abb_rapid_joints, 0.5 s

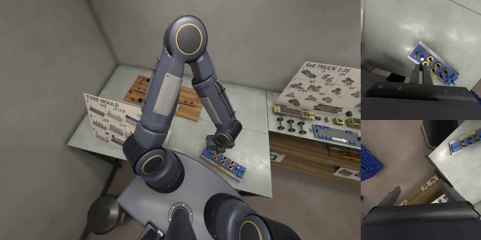R joints -16 -3 -39 97 -21 77 -4, 331 -431 1157, 1 0 -100, 29 96 0, 110. L joints -15 48 26 126 -61 42 -51, 286 15 911, 0 1 -100, 57 -82 -1, 8. Torso joints 582. Base. Head 35 61. Camera 26 36 1577, 39 27 -88, 57 -82 0
T_ROB_R: MoveAbsJ [-15.7,-3.0,-39.5,97.1,-20.7,77.2,-3.6], vmax, fine, tool0;
T_ROB_R: g_MoveTo 110.0;
T_ROB_L: MoveAbsJ [-15.4,47.7,26.4,126.4,-61.4,41.9,-50.7], vmax, fine, tool0;
T_ROB_L: g_MoveTo 7.8;
Set_torso [581.8];
Set_base [0.0,0.0,0.0];
Set_head [34.6,61.5];

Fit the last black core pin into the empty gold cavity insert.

T_ROB_L: MoveAbsJ [-23.4,59.2,19.5,122.7,-71.3,35.4,-38.6], vmax, fine, tool0;
T_ROB_L: g_MoveTo 0.0;
Set_base [0.0,-0.1,0.0];
Set_head [34.4,61.4];
